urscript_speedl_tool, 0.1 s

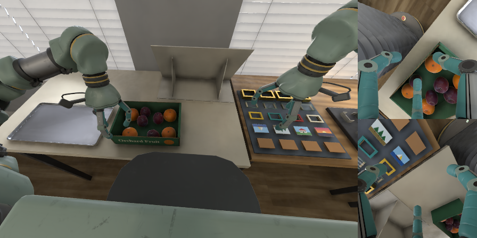R 316 336 283, 0 100 -1, -94 0 -34, 115, tips 0 -67 146, 56 32 146, -56 33 146. L -224 380 246, 1 94 -34, -90 15 41, 64, tips 0 39 147, 35 -20 147, -34 -20 147. Base. Head 4 53. Camera 524, 0 80 59, 100 0 0

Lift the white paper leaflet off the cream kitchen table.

speedl(in_tool([-0.107, 0.040, -0.095, 0.01, 0.01, -0.59]), a=5) # right
rq_move(80) # right
set_thumb([0.000, 0.028, -0.002]) # right
set_index([-0.038, -0.016, -0.002]) # right
set_middle([0.038, -0.016, -0.002]) # right
speedl(in_tool([0.010, -0.018, 0.013, -0.01, 0.07, 0.07]), a=5) # left
rq_move(141) # left
set_thumb([0.000, 0.000, 0.000]) # left
set_index([0.000, 0.000, 0.000]) # left
set_middle([0.000, 0.000, 0.000]) # left
set_base([0.000, 0.000, 0.00])
set_head([0.00, 0.00])
